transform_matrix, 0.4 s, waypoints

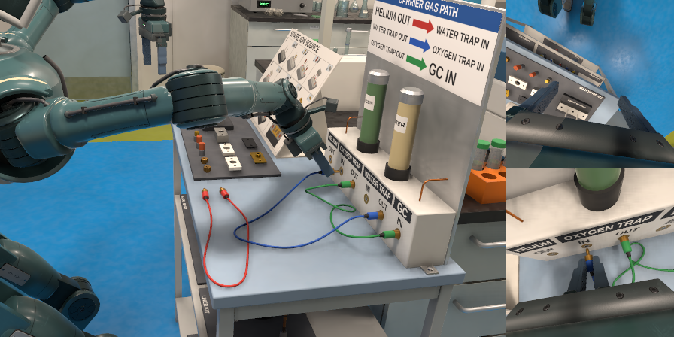R 653 -292 53, 57 -17 -81, -29 -96 0, 13. L 430 214 189, 0 0 -100, 0 100 0, 110. Base. Camera -19 -1112 512, 46 79 -41, 87 -48 5
right matrix: 0.770 -0.291 0.569 0.653 -0.236 -0.957 -0.169 -0.292 0.593 -0.004 -0.805 0.053; gripper: 0.013
left matrix: -1.000 0.000 0.000 0.430 0.000 1.000 0.000 0.214 0.000 0.000 -1.000 0.189; gripper: 0.110
base: 0.000 0.000 0.000

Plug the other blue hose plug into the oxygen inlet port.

right matrix: 0.759 -0.290 0.583 0.670 -0.234 -0.957 -0.171 -0.298 0.608 -0.007 -0.794 0.055; gripper: 0.000
